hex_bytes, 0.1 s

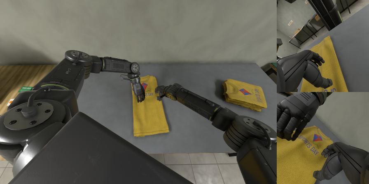R 135 621 399, -8 100 -1, -25 -1 97, 51, tips 13 8 104, 18 71 105, 3 71 105, -11 72 102, -23 74 92. L -9 621 387, 1 100 0, -40 0 92, 51, tips 12 -8 105, 18 -71 106, 3 -71 105, -11 -72 102, -23 -73 92. Base. Head 30 55. Camera 685, 0 82 57, 100 0 0

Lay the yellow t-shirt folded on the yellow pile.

7FB8048347FA80D8605CF8008008008008008008008008008008008008008008008037FD83080580D85E5B6800800800800800800800800800800800800800800800800800800800800
